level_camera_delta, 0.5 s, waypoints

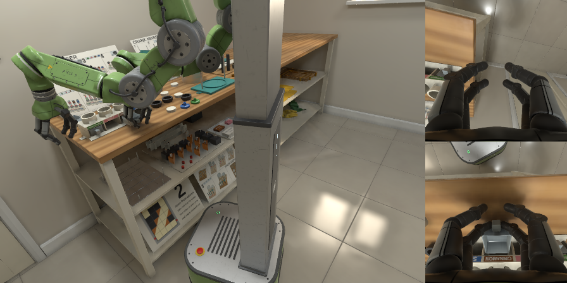R -355 453 928, -5 100 6, -68 1 -74, 27, tips 18 -22 147, 18 21 147, -18 14 145, -18 -13 145. L -553 375 710, -18 98 11, -53 0 -85, 29, tips 18 22 147, 18 -23 147, -18 -21 146, -18 21 146. Base. Camera 1333, -5 53 85, 100 9 0

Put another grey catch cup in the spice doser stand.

R502499498500500500501i500501501m500485494r500515494 L500500500500500500499t501500500i500500500m500500500r500501500 B500500500
